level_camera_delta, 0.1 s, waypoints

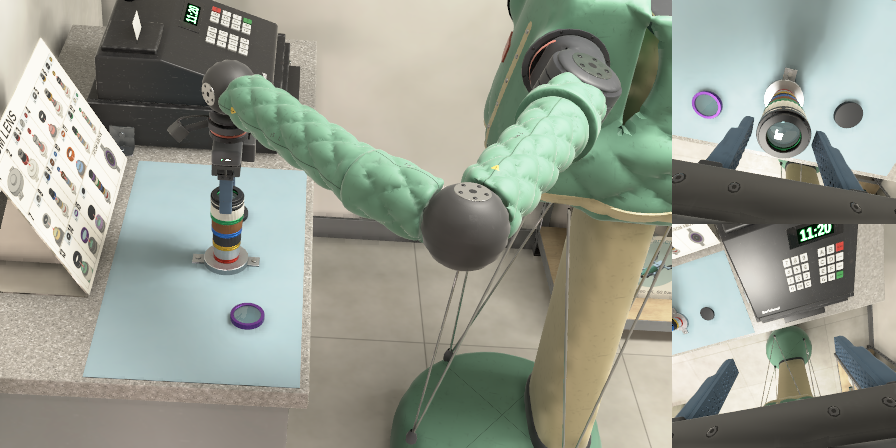R -62 743 1958, 0 100 0, 4 0 100, 110. L -104 1065 1489, 0 100 0, -1 0 100, 67. Camera 1214, 5 60 80, 100 -8 0

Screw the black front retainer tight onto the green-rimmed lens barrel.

R500500500500500500500 L499499501500501500487
